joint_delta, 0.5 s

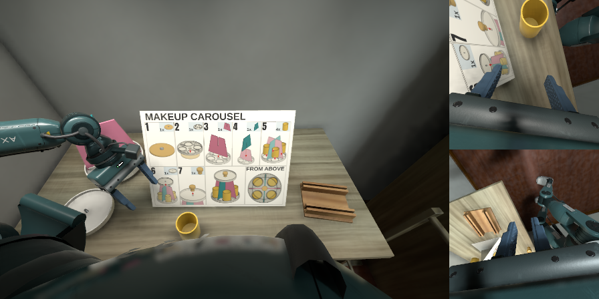R joints 109 93 -106 119 -75 90 -78, 317 -377 241, -7 25 -97, -97 -25 0, 25. L joints 105 95 -128 126 -81 63 -73, 276 314 129, -6 -40 -91, -99 13 0, 74. Torso joints 457. Base. Head 19 48. Camera 104 26 583, 63 22 -74, 33 -95 0

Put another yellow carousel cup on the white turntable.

R445499554500503498499500 L350316544586356342767500 B500500500 E501500
